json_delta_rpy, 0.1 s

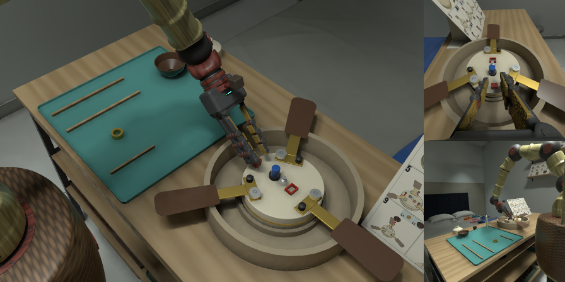R 604 -85 116, 8 -73 -68, -99 -11 0, 30. Base. Camera 135 -542 868, 40 54 -74, 79 -61 -1

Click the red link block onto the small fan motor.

{"arm": {"position": {"x": 0.1, "y": -1.3, "z": 1.3}, "rotation": {"roll": 5.4, "pitch": 0.2, "yaw": 0.0}}}
